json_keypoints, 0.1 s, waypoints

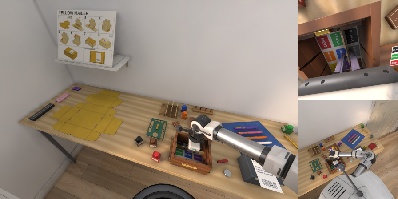R 601 -100 35, 0 -1 -100, 100 1 0, 15. Base. Camera 251 25 655, 72 22 -65, 30 -96 0
{"arm": {"points": [600.8, -98.7, 154.6, 583.3, -99.9, 34.6, 618.4, -99.7, 34.6]}, "base": [0.0, 0.0, 0.000]}

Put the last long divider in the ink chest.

{"arm": {"points": [600.9, -98.7, 160.6, 583.2, -99.8, 40.6, 618.3, -99.8, 40.5]}, "base": [-0.1, -0.1, -0.001]}
